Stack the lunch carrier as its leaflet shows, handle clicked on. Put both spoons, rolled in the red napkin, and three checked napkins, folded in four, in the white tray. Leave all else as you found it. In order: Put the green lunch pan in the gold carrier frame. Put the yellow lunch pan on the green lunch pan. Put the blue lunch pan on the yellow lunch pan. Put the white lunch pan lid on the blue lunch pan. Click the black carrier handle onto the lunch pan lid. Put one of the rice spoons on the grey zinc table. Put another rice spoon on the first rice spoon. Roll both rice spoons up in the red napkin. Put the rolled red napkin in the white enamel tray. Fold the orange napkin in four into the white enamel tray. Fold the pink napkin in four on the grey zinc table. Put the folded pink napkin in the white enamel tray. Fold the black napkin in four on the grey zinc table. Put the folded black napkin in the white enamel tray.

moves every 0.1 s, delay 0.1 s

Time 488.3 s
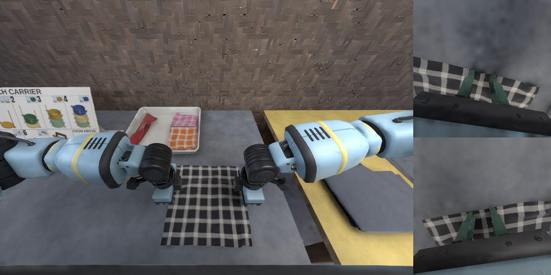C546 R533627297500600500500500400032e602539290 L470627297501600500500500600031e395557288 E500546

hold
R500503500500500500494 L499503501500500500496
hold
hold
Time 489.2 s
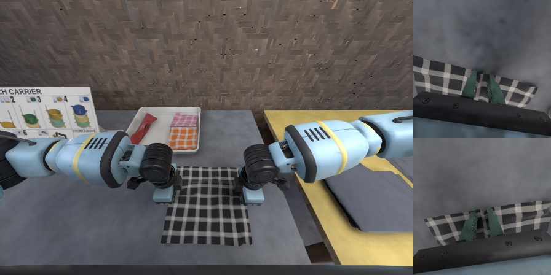C546 R533627297500600500500500400023e602539290 L470627297500600500501500600022e395557288 E500546

R500503500500500500494 L499503500500500500495
hold
hold
hold
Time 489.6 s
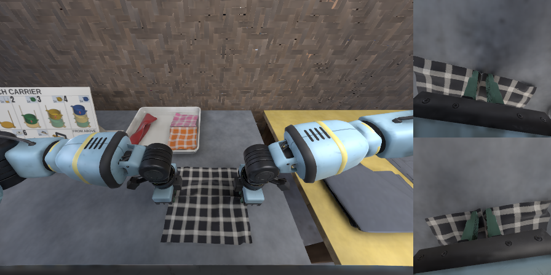C546 R533627297500600500500500400017e602539290 L470627297500600500501500600018e395557288 E500546

R501503500500500500496 L499504500500500500495
hold
hold
hold
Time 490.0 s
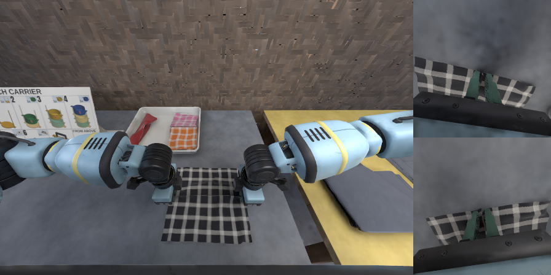C546 R533627297500600501500501400013e602539290 L470627297500600500501500600013e395557288 E500546

R500503500499500500496 L499504500500499500496
hold
hold
hold
R501503500500500500497 L499504501500500501497
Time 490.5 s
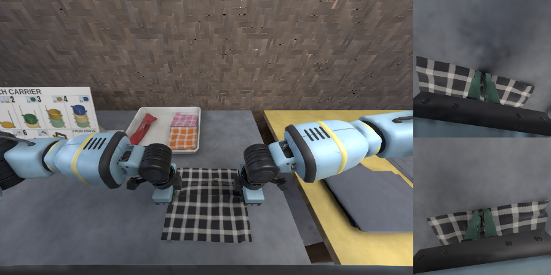C546 R533627297500600500500500400009e602539290 L470627297501600500500500600008e395557287 E500546

hold
R500503500500500500504 L499503500500500500505
hold
R500503500500500500495 L499504500500500500495
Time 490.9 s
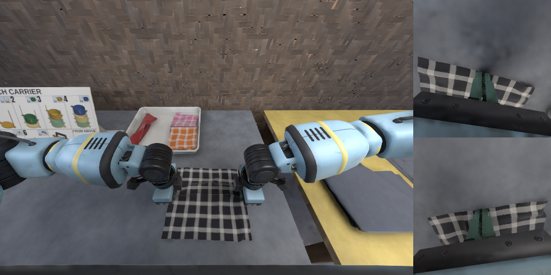C546 R533627297500600500500500400005e602539289 L470627297500600500500500600004e395557287 E500546

hold
hold
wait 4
R501500500 L500500500
R501497500 L500497500
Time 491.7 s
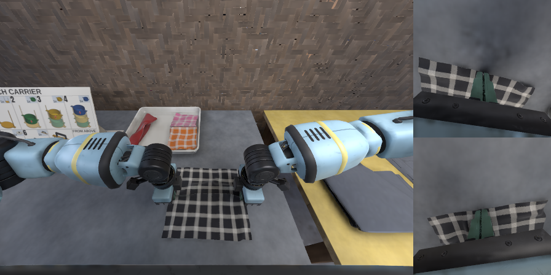C546 R533627297500600500500500400001e603539289 L470627297500600501500499600002e395557287 E500546

R500494500 L500494501
R499492500 L499493501
R500492501 L500492500
R500492501 L500491500
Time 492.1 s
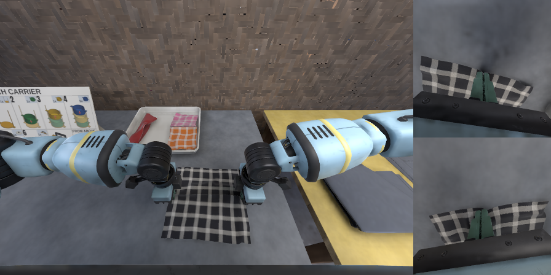C546 R533625296500600500500500400001e603537289 L470625297500600500500500600002e395556287 E500546

R500488502 L500488502
R500484503 L500484503
R500481503 L500481503
R500481503 L500481503
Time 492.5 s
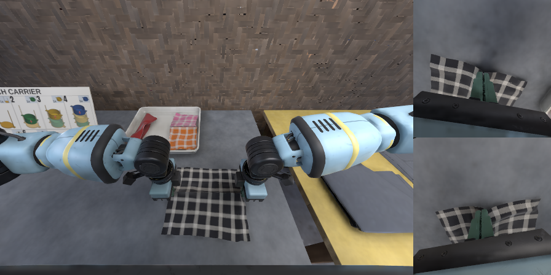C546 R533619297500600500500500400001e604534288 L470619298500600501500499600002e394552287 E500546

R500482503 L500482502e500487501
R500482503e501487498 L500482503
R500481503 L500481503
R500481504 L500481504
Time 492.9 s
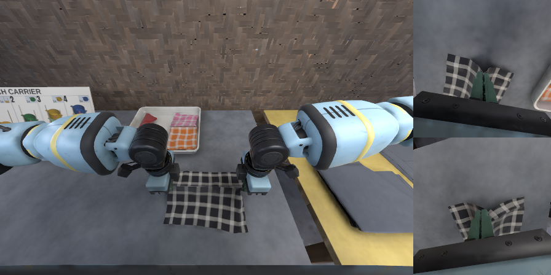C546 R533611299500600500500500400001e605529286 L470611299500600501500499600002e394547288 E500546

R501483507 L500482506
R501483510501500500500 L499482510501500500500
R500483511502500500500 L500483512
R500483511502500500500 L500483512502500500500
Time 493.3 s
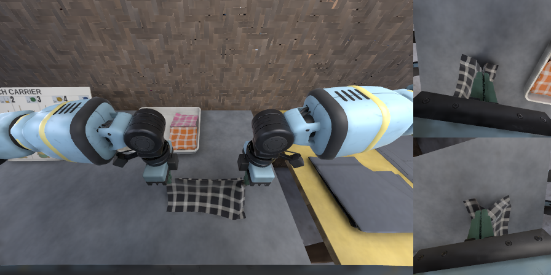C546 R533603302500600501500501400001e606525285 L470603302500600501500499600002e394543288 E500546

R500483512502500500500 L500483511
R500483512 L500483511502500500500
R500483512502500500500e497490498 L500483511502500500500
R500484513e497489498 L500483512502500500500
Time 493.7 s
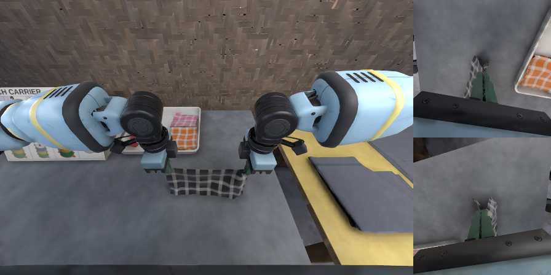C546 R533596307499600504500504400001e606522284 L470596307500600504500496600002e395540288 E500546

R500488516502500500500 L500488517502500500500
R500493521503500500500 L500493521503500500500
R500496523503500500500 L500496523503500500500
R500496523503500500500 L500496524503500500500e504495502
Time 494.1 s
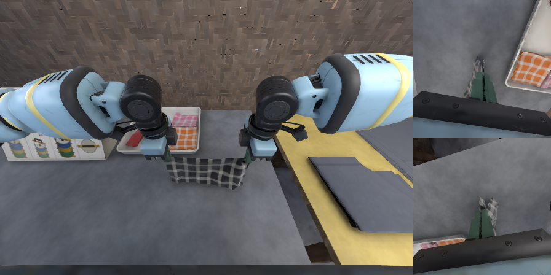C546 R533591315500600507500507400001e604521284 L470591315500600507500493600002e396538289 E500546

R500496523503500500500 L500496524503500500500
R500496523504500500500 L500496523504500500500
R500495523504500500500 L500495523504500500500
R500496522503500500500e492496503 L499495522503500500500
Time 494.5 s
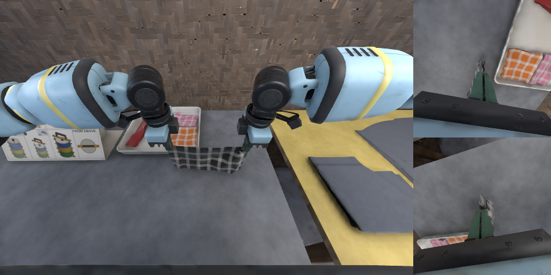C546 R533589325500599512499512401001e602521286 L470589325500599512500488599002e399537290 E500546

R500498514e495498502 L499497513
L500500504501500500500
hold
hold
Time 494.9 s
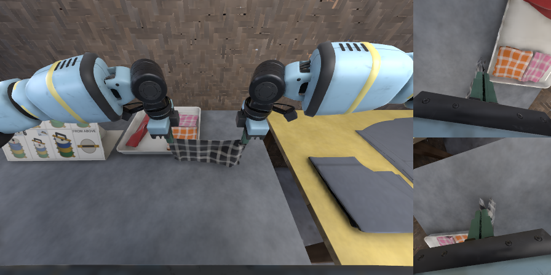C546 R533589329500599513500513401001e601521286 L470588330500599514500486599002e400536290 E500546

L500500500
hold
hold
hold
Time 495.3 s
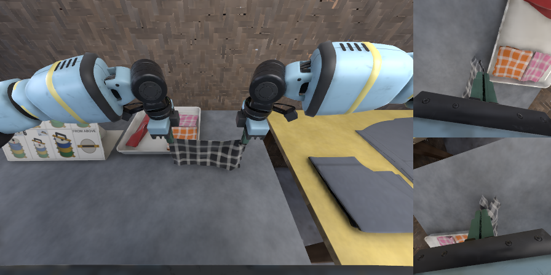C546 R533588329500599514499514401001e601520286 L470588330500599514500486599002e400536290 E500546

hold
hold
hold
hold
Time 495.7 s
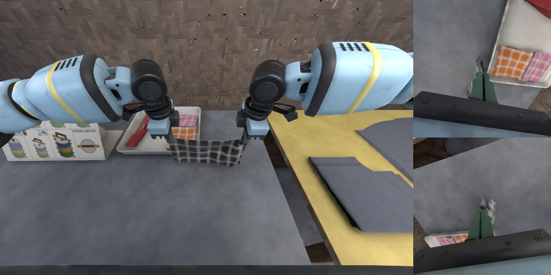C546 R533588329500599514499514401001e601520286 L470588330500599514500486599002e400536290 E500546

hold
hold
hold
hold
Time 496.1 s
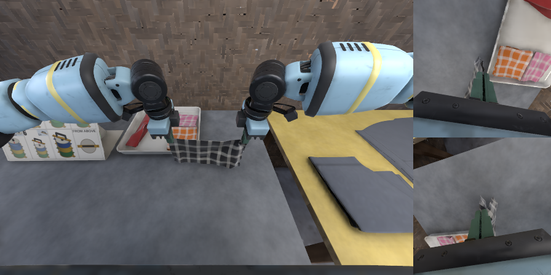C546 R533588329500599514499514401001e601520286 L470588330500599514500486599002e400536290 E500546

hold
hold
hold
hold
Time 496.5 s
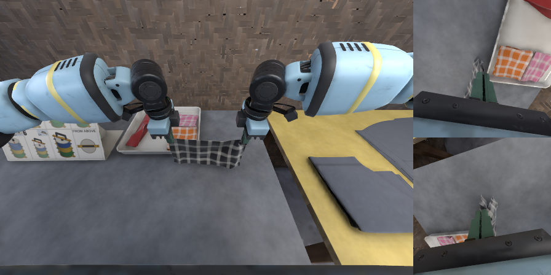C546 R533588329500599514499514401001e601520286 L470588330500599514500486599002e400536290 E500546

hold
hold
hold
hold
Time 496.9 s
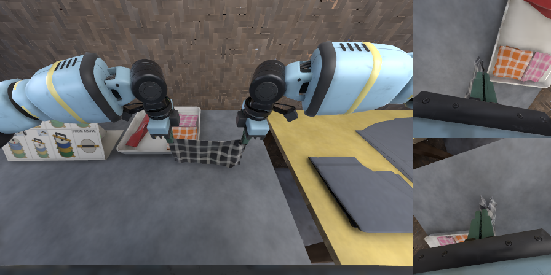C546 R533588329500599514499514401001e601520286 L470588330500599514500486599002e400536290 E500546

hold
hold
hold
hold
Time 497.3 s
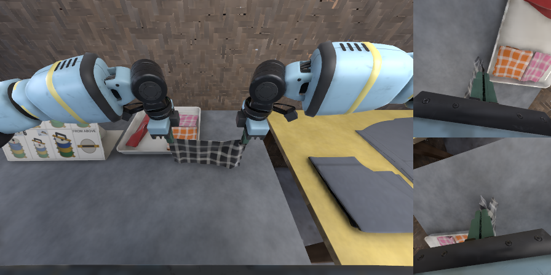C546 R533588329500599514499514401001e601520286 L470588330500599514500486599002e400536290 E500546

hold
hold
R501501505501500500500 L499501504501500500500
R501503509502500500500 L499503509502500500500
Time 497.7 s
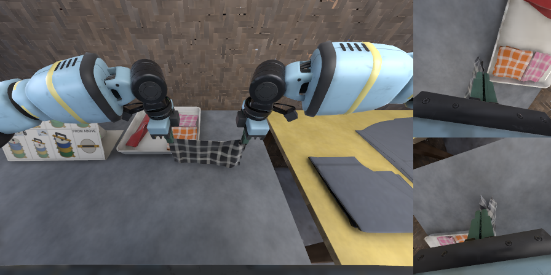C546 R533588330500599514499514401001e601521286 L470588330500599515500485599002e400537290 E500546

R501504511503500500500 L499505511502500500500
R501505509503500499500 L499505510503500500500
R501508505 L499507505503500500500
R500511500502500500500 L499511500503500500500
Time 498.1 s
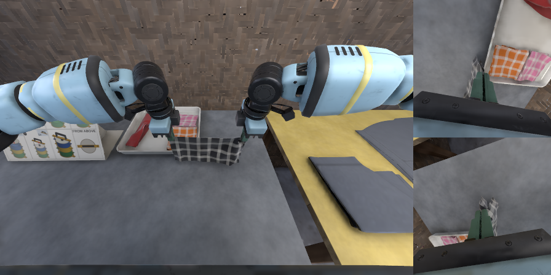C546 R534591334500598517500517402001e600522287 L470591334500598518501482598002e400538291 E500546

R500513498503500501500 L500513498
R500513497503500500500 L500513498503500500500
R501512494504500500500 L500512494504500500500
R500512490505500500500e503499498 L499512490505500500500
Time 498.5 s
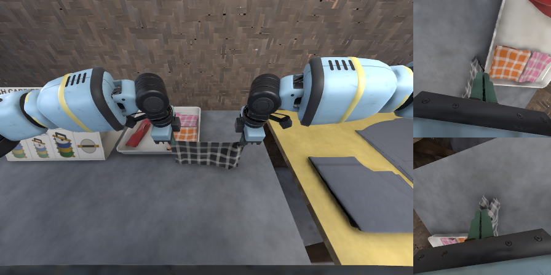C546 R534596332500598522500522402001e602524287 L470596332501597522501478597002e398541290 E500546

R500512488506500500500 L499512488506500500500
R500511488506500500500 L500512488506500500500e495502497
R501512488506500500500 L500512488506500501500
R501512488506500500500 L500512489506500501500
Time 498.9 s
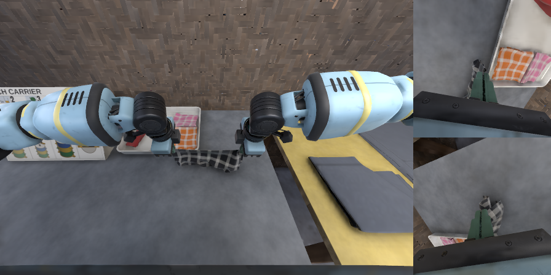C546 R534601327500595531499531405001e603525286 L470601327500595531501469595002e396542289 E500546

R500512488506500500500 L499512488506499500500
R500512488506500500500 L499512488506499500500
R500511489506500499500 L500511489506500500500
R501510490506500499500 L500510490506500500500
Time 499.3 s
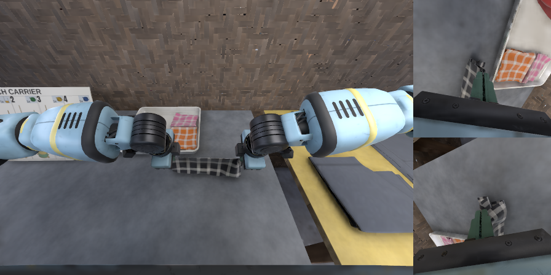C546 R534606322500592539500539408001e604527286 L470607322500592539500461592002e394545288 E500546

R500510490506500500500 L500510490506500500500
R500510489506500500500 L499510490506500500500
R500510490506500500500 L499510490506500501500
R500509490506500500500 L500510490506500501500
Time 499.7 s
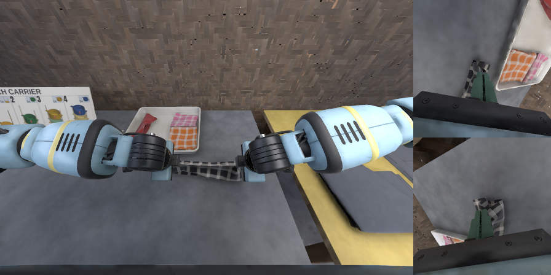C546 R533611318500588547500547412001e604530287 L470611318500588547500453588002e393549287 E500546

R501510490506501500500 L500510490506500500500
R501510490506501500500 L500510490506500500500
R500510490506500500500 L499510490506500500500
R500509490506500499500e494507505 L500510490506500500500
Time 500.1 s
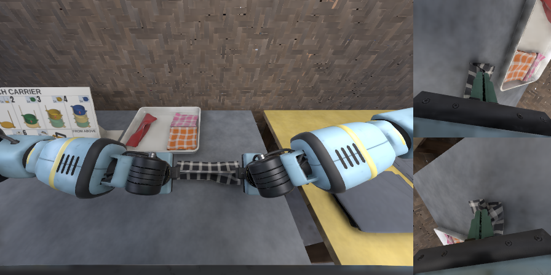C546 R533615313500584555499555416001e603535288 L470615314501584555500445584002e394553287 E500546

R501509489506500499500 L500509490506500501500
R500508490506500500500 L500508490506500501500
R501508490506500500500 L499508489506500500500
R501508490506500500500 L499508490506500500500
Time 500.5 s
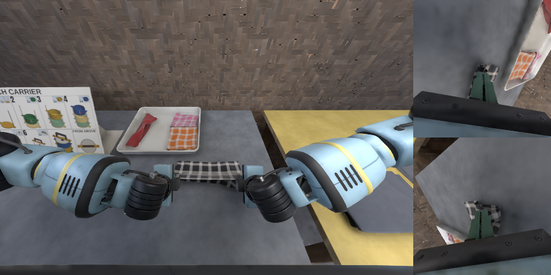C546 R533618310500579561499561421001e601538290 L470618310500579561501439579002e395557287 E500546

R500508489506500500500 L499508489506500500500e506509501
R500508490506500500500 L500508490506499500500
R501508490505500499500 L500508490506499500500
R500507490505500499500 L500507490505500501500
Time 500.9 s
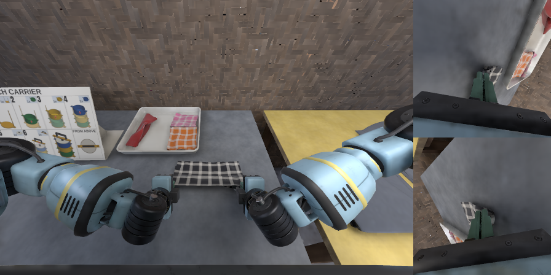C546 R533622304500573568500568427001e598546292 L470622305501573569500431573002e397563287 E500546

R500504494504501500500 L499504494503500501500
hold
L500500500
L500500500500500500500
R500499501 L500499500
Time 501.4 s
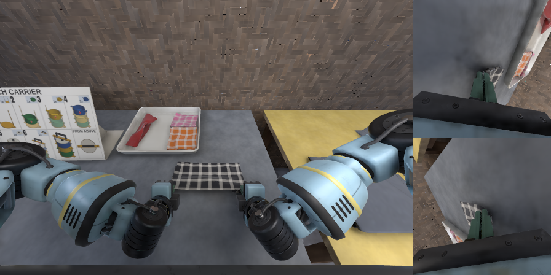C546 R533623303500571571499571429001e596549292 L470623303500571571500429571002e398565287 E500546

R500494504497500499500 L500494504497500500500
R501488508493500499500e507478497 L500487508494500501500
R501484510492501499500 L499484510492499501500
R500484510492501499500 L499484510492499501500
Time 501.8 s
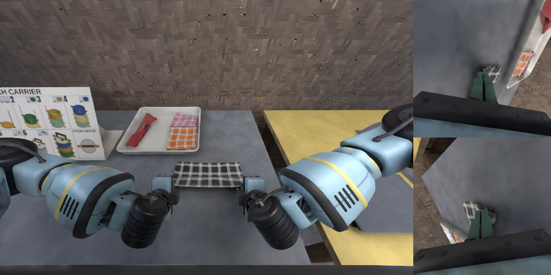C546 R534618306501576565500565424001e598541291 L470619306499576565501435576002e397560288 E500546

R500484509492500499500 L500484510492499500500
R501484509492500499500 L500484510492499500500
R501484510492501500500 L500484510492499501500
R500485510492501500500 L500484510492500501500e499481501
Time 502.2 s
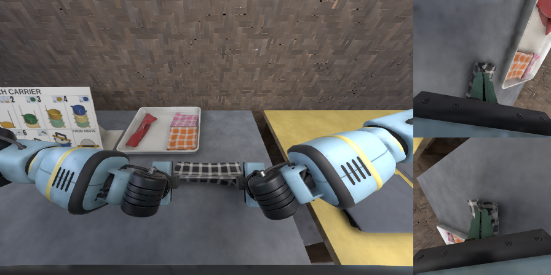C546 R534612310502583556500556417001e602533289 L470612310498583556500444583002e395553288 E500546

R500484510492501499500 L500484510492500501500
R500484509492500499500 L499484510492499501500
R500484511493500499500 L499484510493499500500
R500485512493500499500 L500484511493500500500
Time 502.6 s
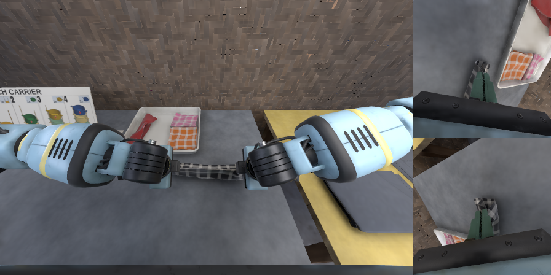C546 R534605314504589546500546411001e604527287 L470605314497589546500454589002e395546288 E500546

R500485513493500500500e500486496 L500484513493500501500
R500485513494501500500e499488497 L500485513493500501500
R501485513494501499500 L500485513494500500500
R500485512493500499500 L500486512494500500500
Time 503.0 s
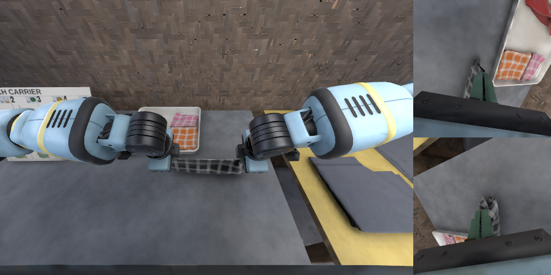C546 R533598320504593537499537407001e603522286 L470598320496593537501463593002e395542288 E500546

R500484513493500499500 L500484513494500501500
R500485513494500500500 L500485513493500501500
R501485513494500500500 L500485513493499500500
R501486512494500499500 L500486512494499500500
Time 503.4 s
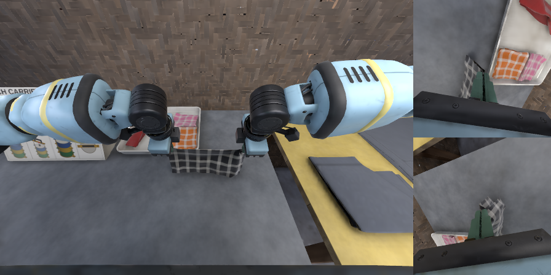C546 R534592325505596528500528404001e602520285 L470592325496596527500473596002e398539290 E500546

R500490511495500499500 L500489511496500500500
R500495510 L499494510e506493502
R500497510499500500500 L499497509498500501500
R500497510499500500500 L500497509
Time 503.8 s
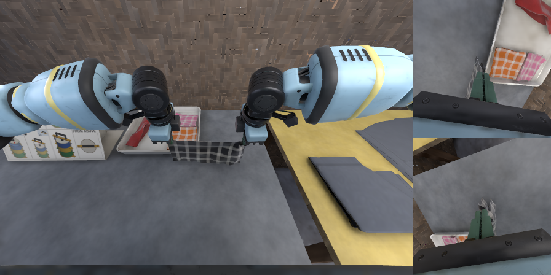C546 R534589330505597523500523403001e600520286 L470589330495597523501477597002e400536291 E500546

R501497510498500500500 L500497510499500500500
R500497509 L499497510499500500500
R500498505
hold
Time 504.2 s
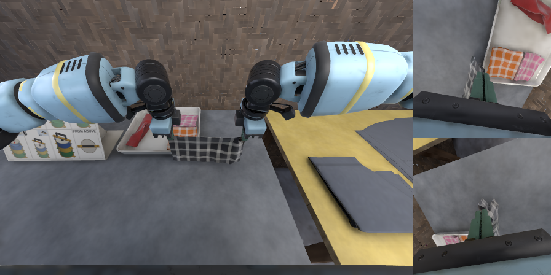C546 R533588333505598521500521402001e599520287 L470588333495598521501479598002e401536291 E500546

L500500500500500500500
hold
L500500500
hold
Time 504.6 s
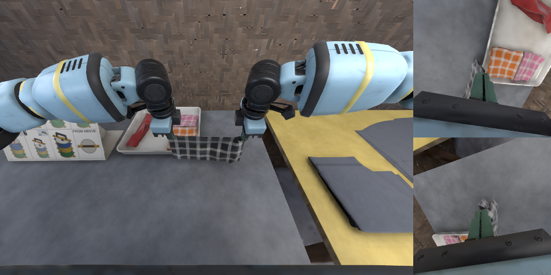C546 R534588333505598521500521402001e599520287 L470588333495598521501479598002e401536291 E500546

hold
hold
hold
hold
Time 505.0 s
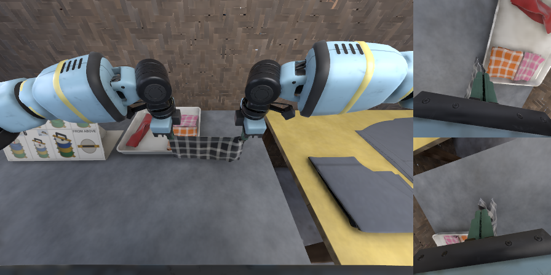C546 R534588333505598521500521402001e599520287 L470588333495598521501479598002e401536291 E500546

hold
hold
hold
hold
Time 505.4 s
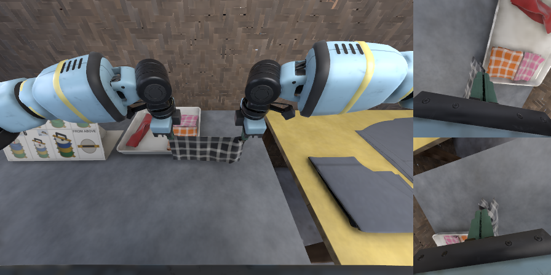C546 R534588333505598521500521402001e599520287 L470588333495598521501479598002e401536291 E500546

hold
hold
hold
hold
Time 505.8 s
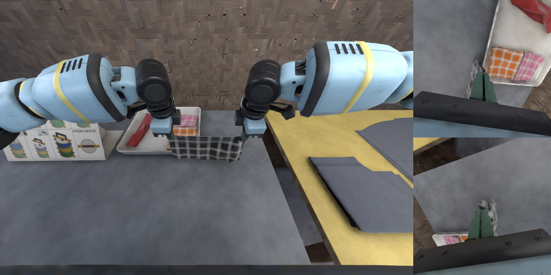C546 R534588333505598521500521402001e599520287 L470588333495598521501479598002e401536291 E500546

hold
R500501501
R500504501 L500504501
R500507501500500501500 L500508502501500499500
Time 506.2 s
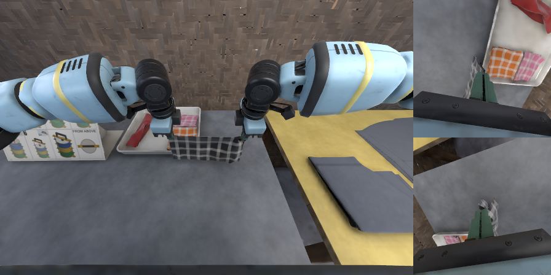C546 R534588333505598521500521402001e599521287 L470588334495598521501479598002e402537291 E500546

R501509502501500501500e501502500 L500510502
R501510501501500501500e500500500 L499509501501500499500
R500508497501500501500e503501499 L499508497501500499500
R500506494502500501500 L500506494502500499500
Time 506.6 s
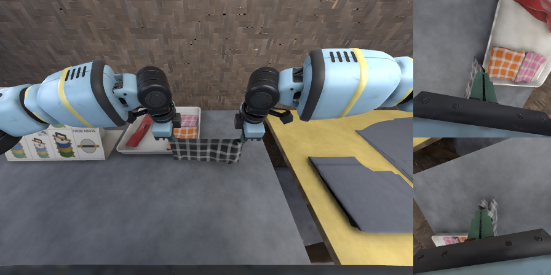C546 R534592333503597523500523403001e600522287 L470592334497597523500477597002e400539291 E500546

R500506492502500501500 L500506492502500499500
R500506492502500501500 L500505492502501499500
R500506492501500501500 L500506492501501499500
R500506491501499501500 L499506492501500499500
